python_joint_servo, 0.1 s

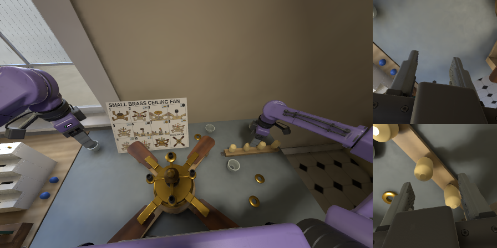R joints 124 71 44 103 -56 -89 -9, 483 -397 121, -1 0 -100, 87 -49 -1, 67. L joints 135 75 66 117 -25 -129 43, 417 328 308, 0 0 -100, -70 -71 0, 49. Torso joints 758. Base. Camera 136 -7 671, 66 -6 -75, -9 -100 0
right.servo_j([2.165, 1.240, 0.759, 1.792, -0.985, -1.545, -0.153])
right.gripper.move(0.067)
left.servo_j([2.363, 1.316, 1.148, 2.038, -0.436, -2.254, 0.754])
left.gripper.move(0.049)
torso.move(0.758)
base.move(0.000, 0.000, 0.000)

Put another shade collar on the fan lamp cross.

right.servo_j([2.176, 1.256, 0.758, 1.808, -0.993, -1.553, -0.144])
left.servo_j([2.373, 1.328, 1.149, 2.052, -0.429, -2.263, 0.765])
base.move(-0.039, 0.000, 0.000)
